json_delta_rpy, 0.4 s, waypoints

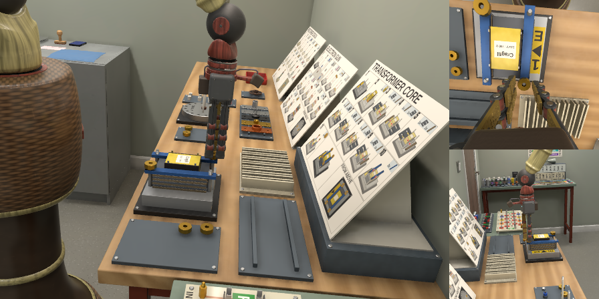R 467 -342 108, -1 0 -100, 31 95 0, 32. Base. Camera 113 -1156 498, 39 83 -41, 92 -39 9

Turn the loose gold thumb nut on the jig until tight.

{"arm": {"position": {"x": -0.3, "y": -0.4, "z": 2.1}, "rotation": {"roll": 0.5, "pitch": -0.5, "yaw": 51.1}}, "base": {"forward": 0.1, "left": 0.1, "turn_left": 0.0}}
